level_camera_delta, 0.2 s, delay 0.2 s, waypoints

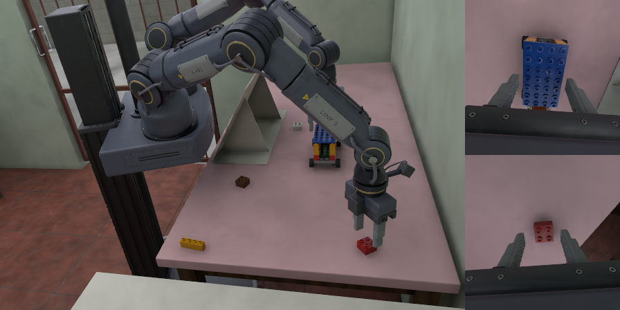R 223 631 667, 0 100 0, 38 0 -93, 53. L 209 557 1066, 0 100 0, -97 0 24, 71. Base. Camera 1417, -7 50 86, 99 14 0

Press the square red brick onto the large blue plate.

R500500500 L500501500500499499448 B500500500
